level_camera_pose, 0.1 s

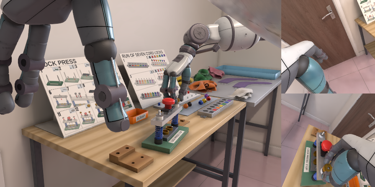R 138 247 934, 1 100 0, -79 1 -61, 20, tips 22 37 153, 34 78 154, 9 78 154. L -86 80 268, 0 100 0, 88 0 -47, 119, tips 22 14 152, 30 -130 154, 6 -130 154. Base. Camera 387, 0 24 97, 100 -2 0
R535562483501600500421501439020t500500500i500500500m500500500 L479520317500600500588500453119t500500500i500500500m500500500 B500500500

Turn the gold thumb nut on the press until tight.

R534562483500600500407500464005t501516496i499494498m500491497 L478520317500600500588500453119
